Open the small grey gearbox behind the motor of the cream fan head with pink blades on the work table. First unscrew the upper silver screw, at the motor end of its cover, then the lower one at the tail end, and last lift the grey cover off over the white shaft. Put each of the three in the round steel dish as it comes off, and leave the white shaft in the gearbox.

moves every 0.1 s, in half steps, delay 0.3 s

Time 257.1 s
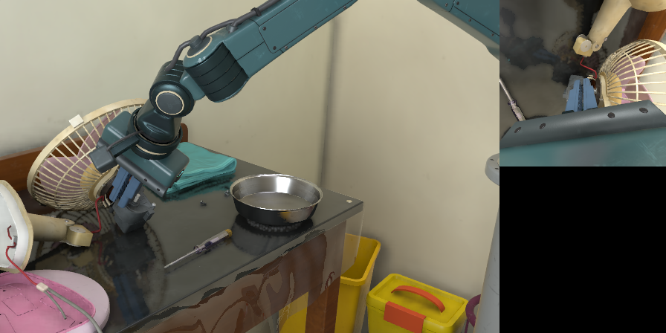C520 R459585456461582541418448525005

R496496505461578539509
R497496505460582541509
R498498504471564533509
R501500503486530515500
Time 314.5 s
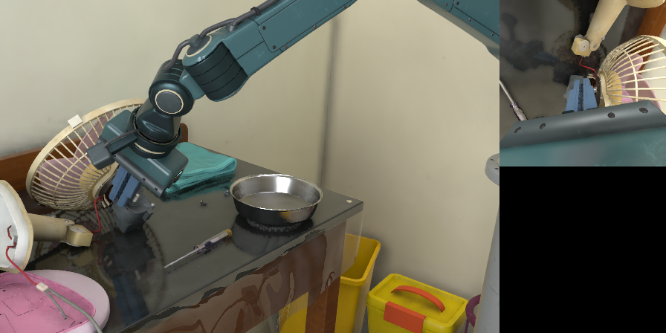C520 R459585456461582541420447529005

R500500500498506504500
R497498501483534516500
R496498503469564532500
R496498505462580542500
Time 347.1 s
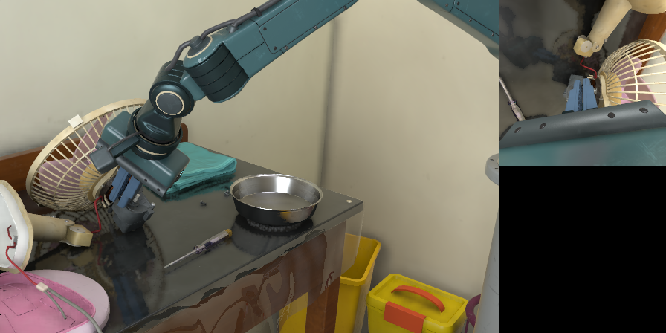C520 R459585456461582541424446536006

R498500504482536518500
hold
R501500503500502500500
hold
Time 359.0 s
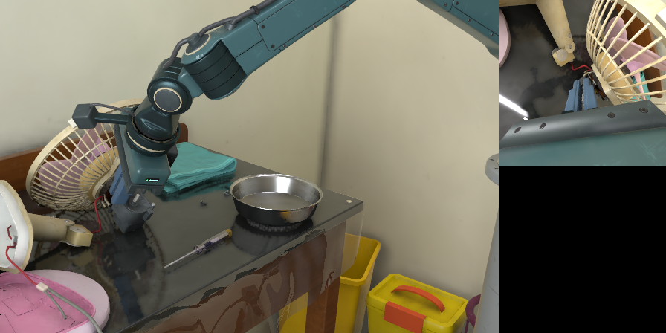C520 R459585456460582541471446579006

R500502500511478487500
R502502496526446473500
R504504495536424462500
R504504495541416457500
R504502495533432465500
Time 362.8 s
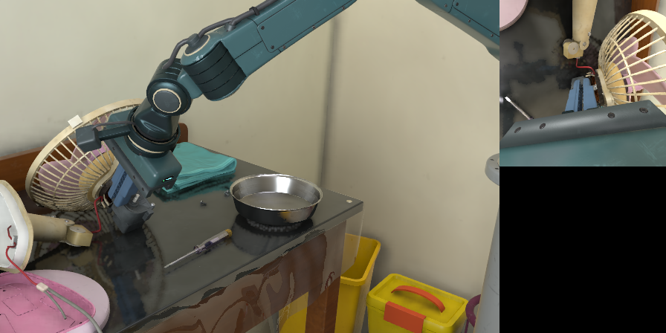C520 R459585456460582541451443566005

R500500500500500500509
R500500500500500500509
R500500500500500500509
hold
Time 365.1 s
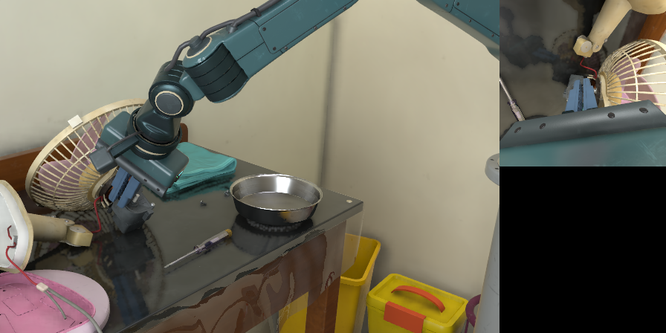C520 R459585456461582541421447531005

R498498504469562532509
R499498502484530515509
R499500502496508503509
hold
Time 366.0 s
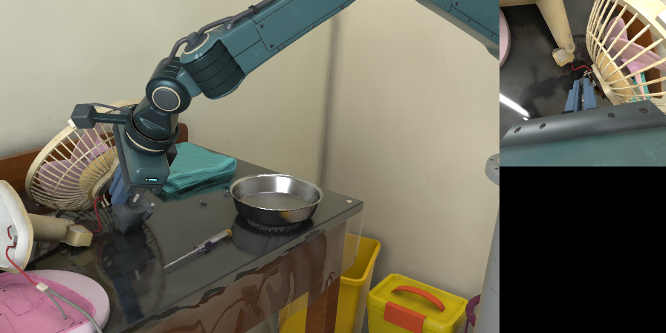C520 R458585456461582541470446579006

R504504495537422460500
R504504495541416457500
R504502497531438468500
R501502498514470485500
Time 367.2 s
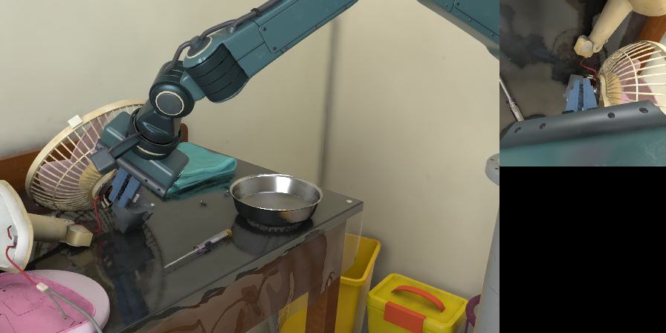C520 R459585456460582542417449521005

R496496505462580542509
R497496505461582543509
R498498504471562533509
R499498502486530515500
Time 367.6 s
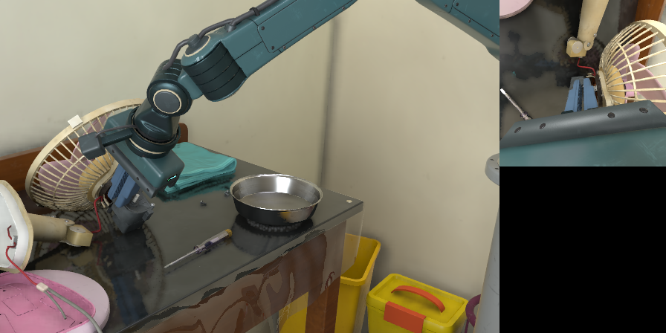C520 R459585456461582541442443558006

hold
hold
R499500502500500500490
hold
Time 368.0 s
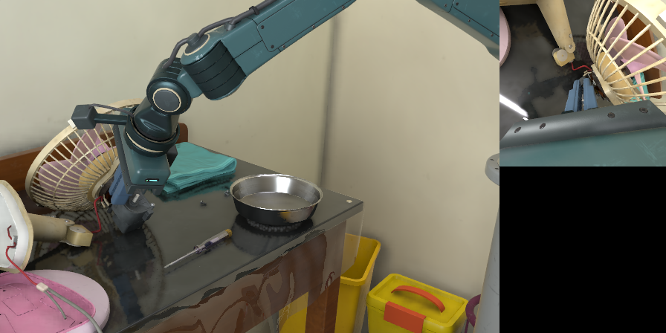C520 R458585456460582542470446579006

R500500500502494496500
R501502498516466481500
R502502496532436466500
R504502495539420461500
R504504495540418459500
R504502497527442471500
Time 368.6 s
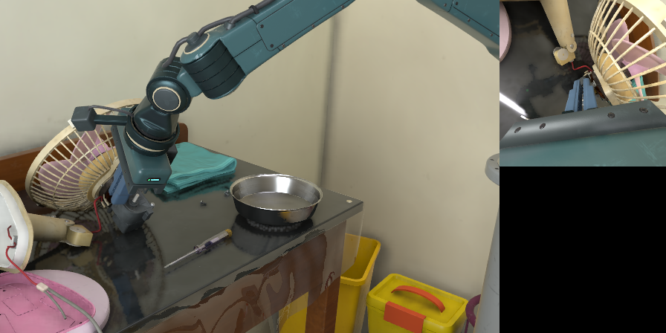C520 R458585456461582541454444569005

R501500498511474486500
hold
hold
R500500500500500500509
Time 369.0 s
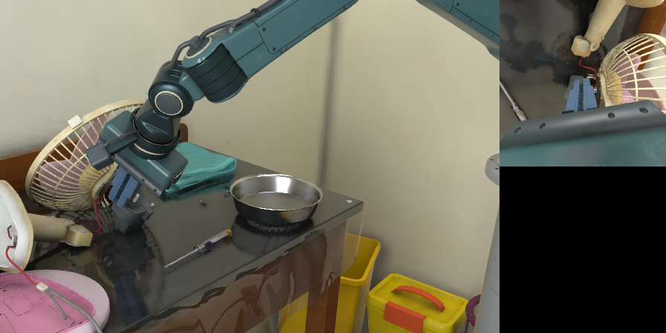C520 R459585456460582542418448525005

R500500500498506504500
R497498501484534519500
R497498501468564534500
R496496503460582541509
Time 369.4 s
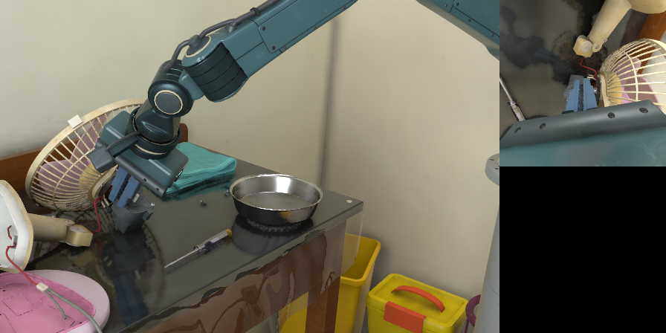C520 R459585456461582541418449524005

R497496505460582541509
R498498504473558529509
R499500502488526512509
hold
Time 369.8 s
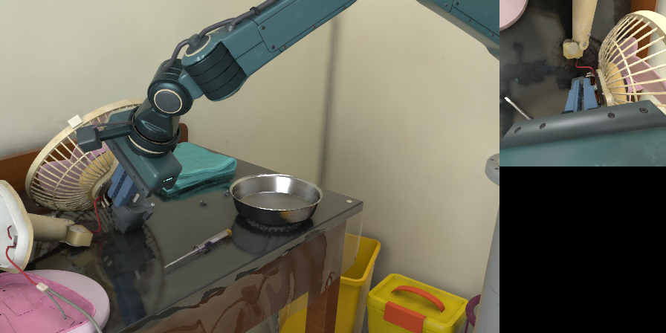C520 R459585456461582541452443567006

R502500501500500500500
hold
hold
R500500500500500500490
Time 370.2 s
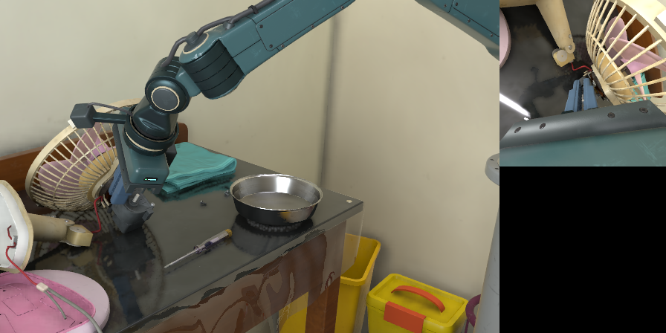C520 R458585456461582541471446579006

R500500500504494497500
R501502498517466484500
R502502496532436466500
R504502495540418459500
R505502494541414457500
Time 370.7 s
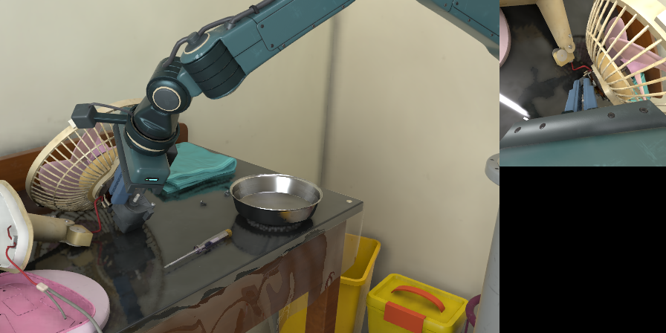C520 R459585456460582541467445577006

R504500495533432465500
R502500496519464480500
R501498498505488494500
hold
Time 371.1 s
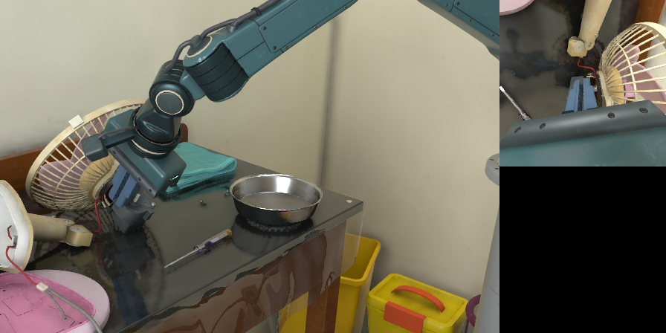C520 R459585455460582542420447528005

hold
hold
R500498500499500502509
R500498500498506504500
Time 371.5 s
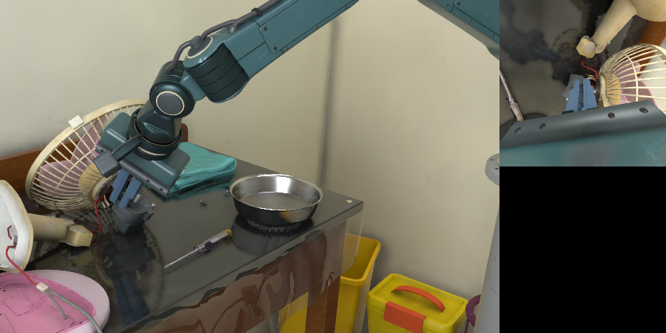C520 R460585455461582541415451517005

R497496501485534517500
R496496503469564532500
R496496505460580541509
R497498505462582542509
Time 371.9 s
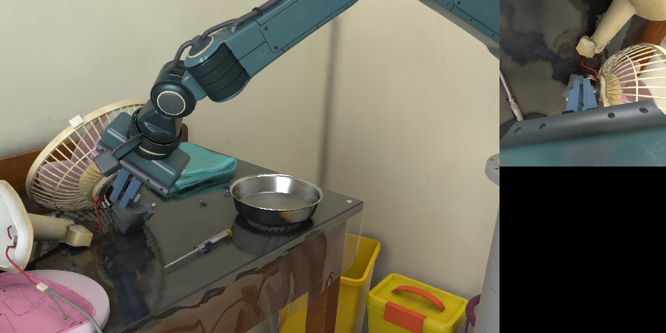C520 R460585455461582542417449521005

R498498504467568535500
R499500502481538520509
hold
hold
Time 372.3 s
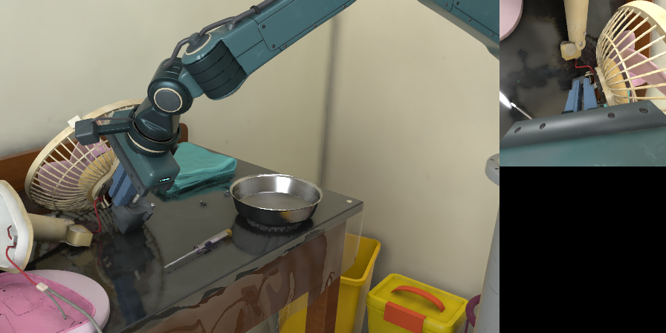C520 R459585456461582542460444572006

R500500500501500498490
R500500500504494497500
R503502499517468484500
R504502497531438468500
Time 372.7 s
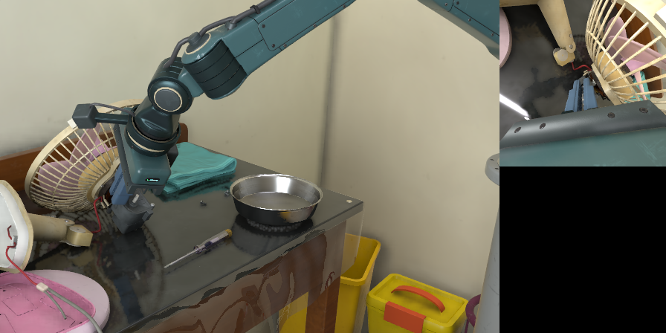C520 R459584456460582541470446579006

R504500497538422458500
R504500497537422460500
R502500496523450476500
R501498498
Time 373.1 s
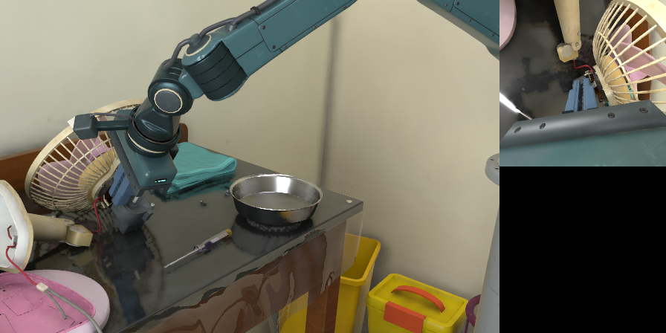C520 R459585456460582542441442557005

hold
hold
R500498500500500500509
hold
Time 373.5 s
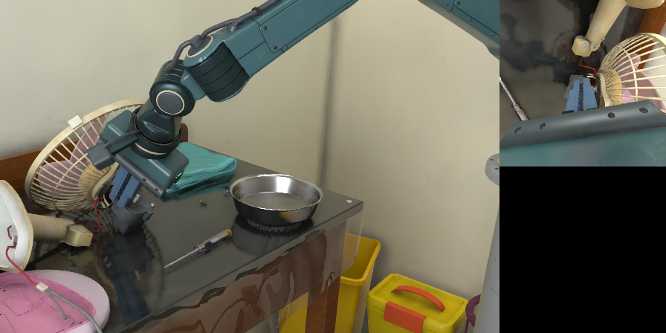C520 R460585455460582541420447529005

R498498499496506503500
R497498501485532517509
R496498503471562533509
R498498504463578540509
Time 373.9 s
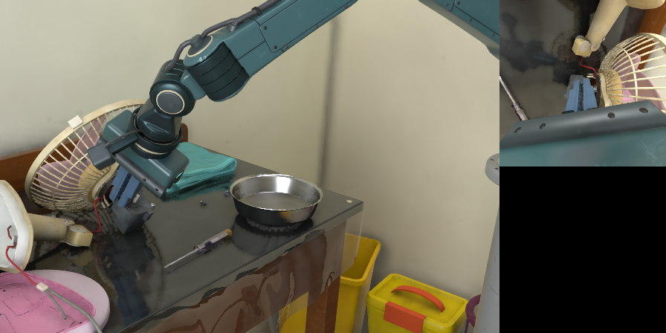C520 R460585455461582541420447529005

R498498504464578538509
R498500504477550524509
hold
hold
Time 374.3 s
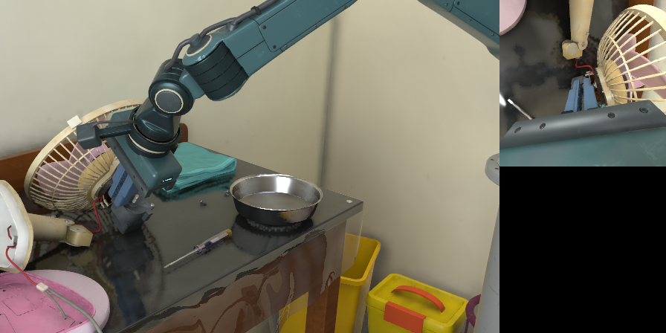C520 R459585456460582541455443569006

R499500502500500500500
R499500502500500500490
hold
R500500500502494496500
R501500498514470485500
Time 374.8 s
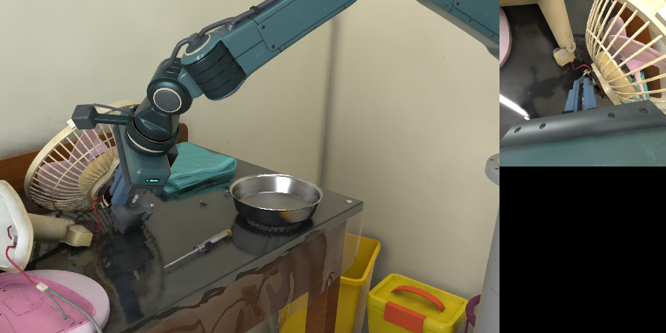C520 R459584456460582542470446579006

R504500497528442469500
R504500495536426462500
R504500495535426464500
R502498496523452476500
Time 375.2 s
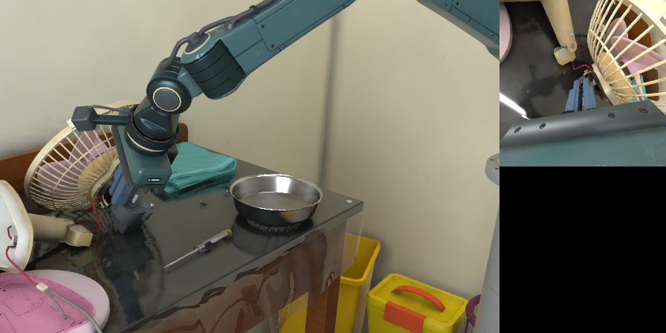C520 R459585456461582541456444570005

R501498498
R501498498501496498500
hold
hold
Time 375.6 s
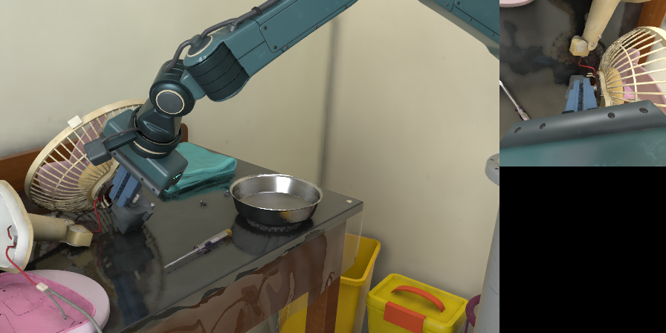C520 R459585455461582542422446533005

R500498500500500500509
R500498500498506504500
R497498501486532515500
R497498501472560531509
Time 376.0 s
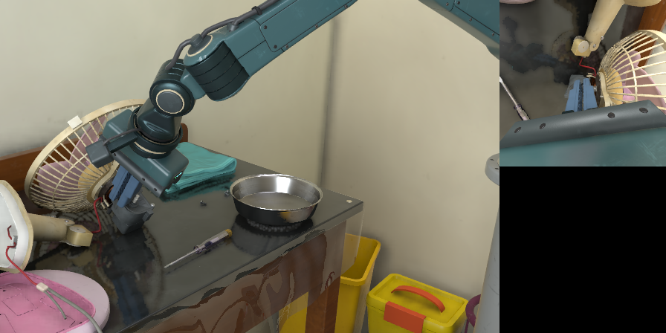C520 R460585455461582541422446532005

R496498503464574538509
R498500504465572536509
R498500504478546523509
hold
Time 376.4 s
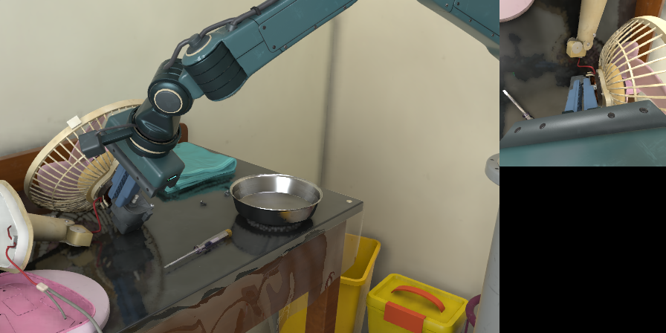C520 R459585455460582542444443559006

hold
hold
R500502500500500500490
R500502500504496497500
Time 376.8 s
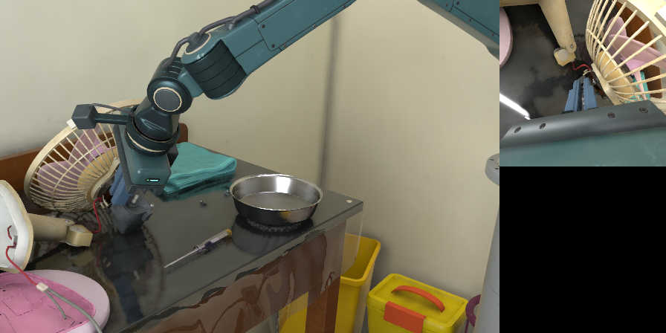C520 R459584456460582541470446579006

R501502498515470483500
R503500499528440469500
R504500497535424464500
R504500497534428466500
R502498496522454477500
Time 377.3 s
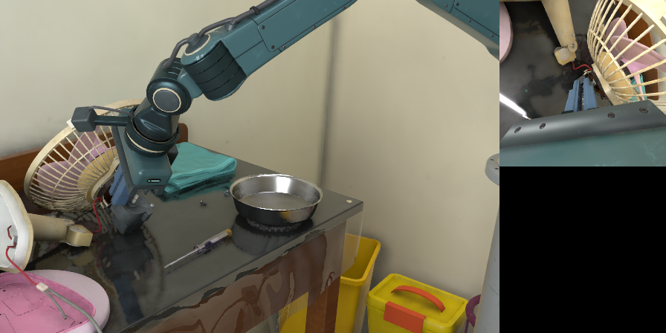C520 R459585456461582541448443564005

R501498498
R501498498501498498500
hold
hold
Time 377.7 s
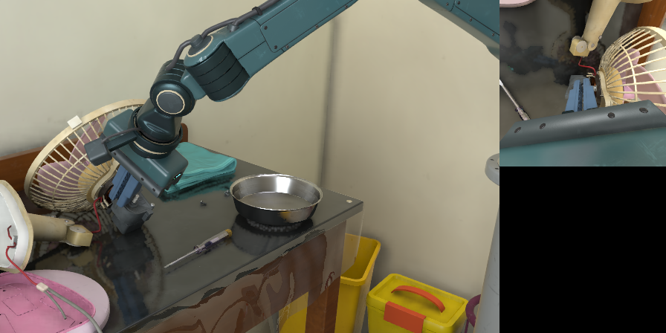C520 R459585455460582541422446532005

R500498500500500500509
R500498500497504501500
R497498501486530515500
R497498501472560531509
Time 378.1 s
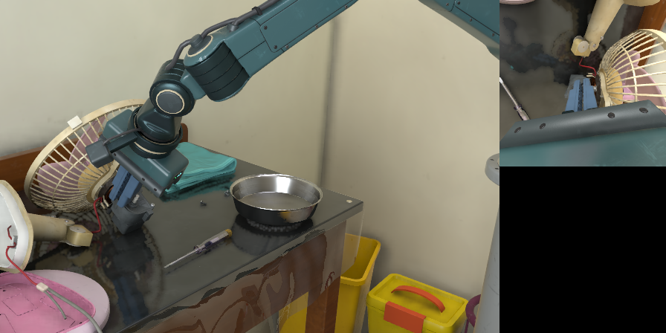C520 R460585455460582541422446532005

R496498503464576538509
R498500504465572536509
R498500504478546523509
hold
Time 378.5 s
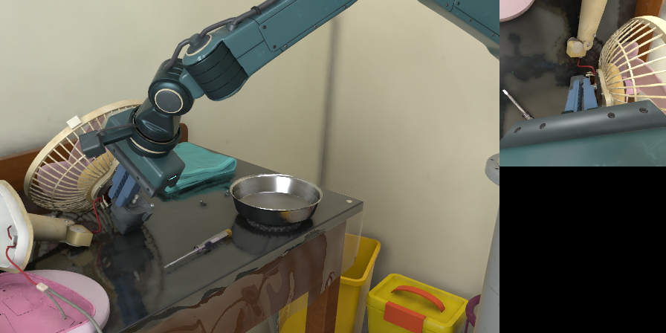C520 R459585455461582541443443559006

hold
hold
R499502502502500501490
R499502502504496497500
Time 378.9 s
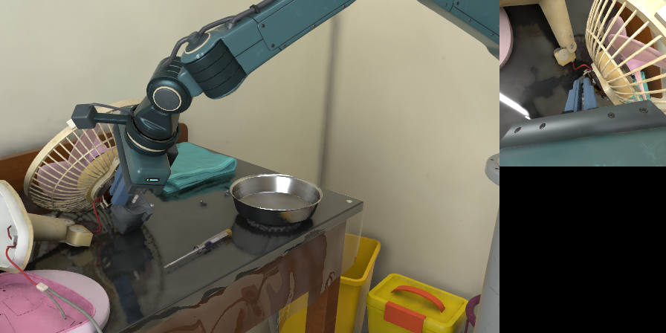C520 R459584456461582541470446579006

R503502499514470485500
R504500497528440469500
R504500497536426462500
R504500495535428464500
R502498496522454477500
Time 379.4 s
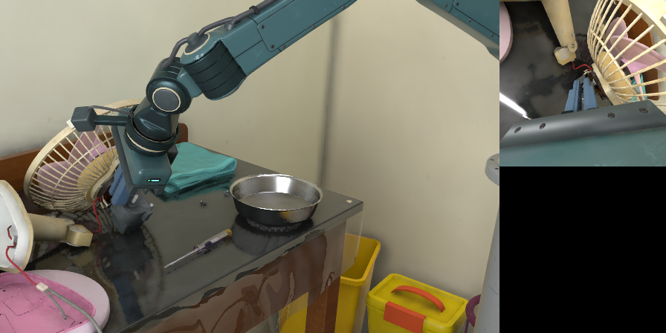C520 R459585456461582541449443564005

R501498498509480491500
R500498500501496498500
R500498500
R500498500500500500509
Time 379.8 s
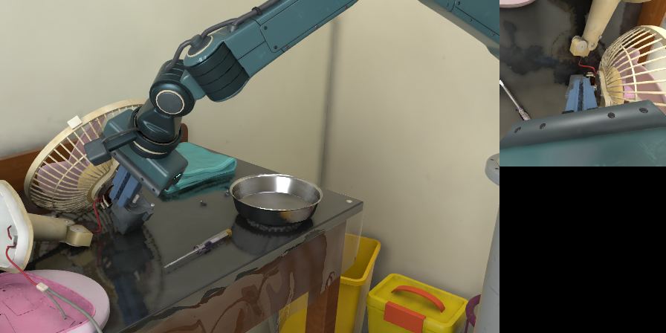C520 R459585455460582542422446532005

hold
R500498500496506503500
R497498501486532515509
R497498501473560529509
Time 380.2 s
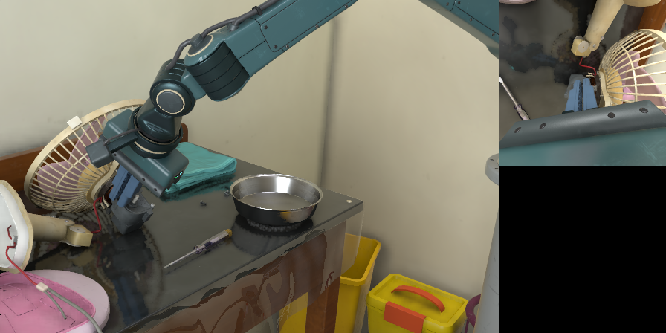C520 R460585455460582541422446532005

R496498503464574538509
R496500503465572536509
R498500504478546523509
R499502502493518510500
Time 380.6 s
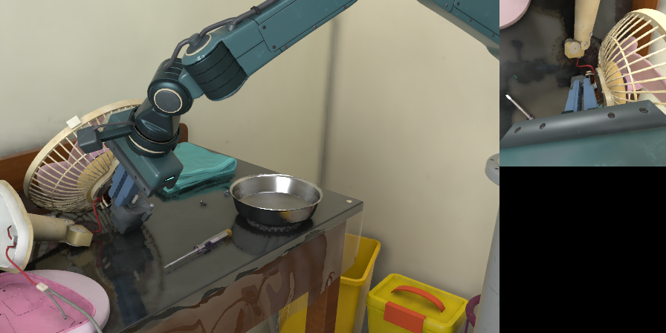C520 R459585455461582541449443565006

hold
hold
R500502500501500498490
R500502500502494496500
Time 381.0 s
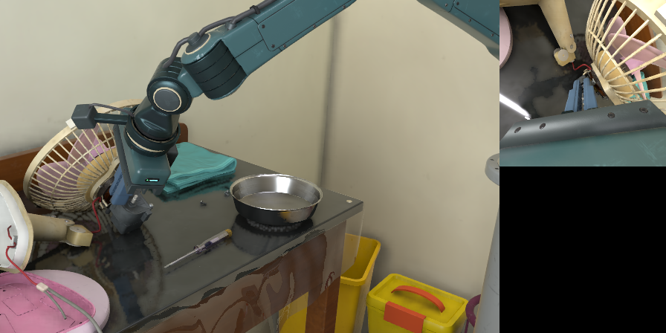C520 R459584456460582542471446579006

R503502499514468485500
R503502499528440469500
R504500497536426462500
R504500497534428463500
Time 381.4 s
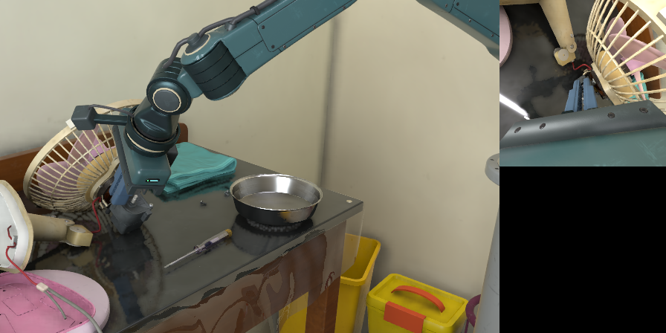C520 R459584456460582541462444573005

R503498499523452476500
R501498498
hold
hold
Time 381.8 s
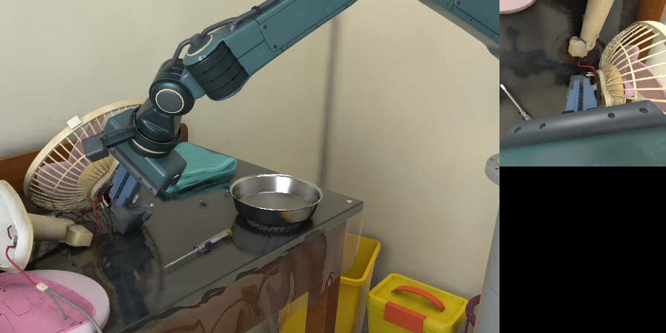C520 R460585455461582541422446532005

R500498500500500500509
R500498500496504503500
R497498501486530515500
R496498503473560529509
R496500503464576538509
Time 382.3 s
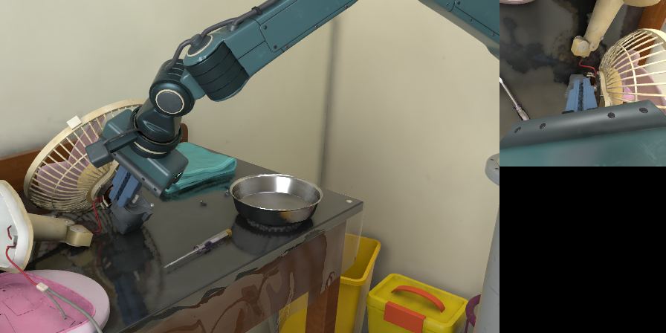C520 R459585455460582541422446532005

R498500504465572536509
R498500504478546523509
R499502502491518509509
hold
